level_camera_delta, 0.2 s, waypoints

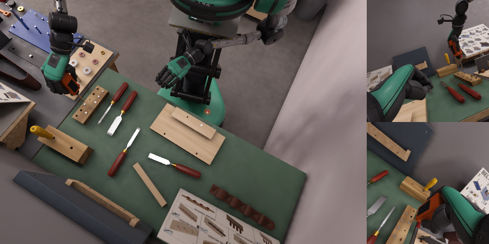R -384 706 375, -3 100 -9, -49 -10 -86, 36, tips 9 16 123, 19 66 126, 4 68 126, -14 65 122, -28 61 109. L -70 772 447, -65 69 -30, 37 64 67, 0, tips 13 -49 121, 22 -49 125, 3 -49 124, -13 -51 122, -28 -53 110. Base. Camera 1732, 3 94 33, 100 -4 0

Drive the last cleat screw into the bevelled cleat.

R488509502500500500485t503541487i501476491m501486494r502494498l500500500 L501501500500500500500t507470480i497521488m501510494r500499500l500500500 B500500500
